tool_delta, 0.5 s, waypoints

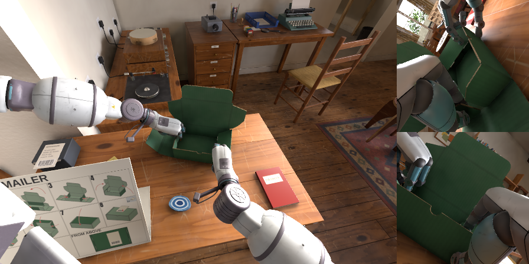R 79 612 404, 2 80 60, 3 -60 80, 21, tips 21 29 153, 22 86 155, 9 54 90. L -93 618 527, 21 90 38, -97 15 17, 0, tips 18 -46 153, 25 -66 155, 9 -56 79. Base. Head 29 48. Camera 1439, 0 75 66, 100 0 0

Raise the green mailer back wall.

R500499503501500500499t500501500i500499500m500500502 L501500502500501500513t503514500i498483499m500502509 E499499
